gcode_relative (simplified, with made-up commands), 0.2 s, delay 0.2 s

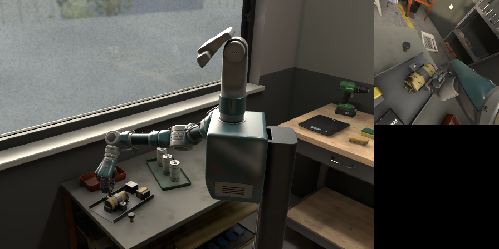R 574 -329 897, 0 -1 -100, 16 99 -1, 20, tips 15 30 124, 24 65 125, 6 66 125, -10 42 56, -22 42 51. Base. Camera 31 973 1800, 14 -91 -39, -99 -16 1

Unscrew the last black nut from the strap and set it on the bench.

G91 G1 X-0.6 Y0.2 Z0.0 A0.0 B0.0 C0.0 S5.3
M100 (thumb) 1.3 2.1 -1.5
M100 (index) 0.3 -1.4 -0.8
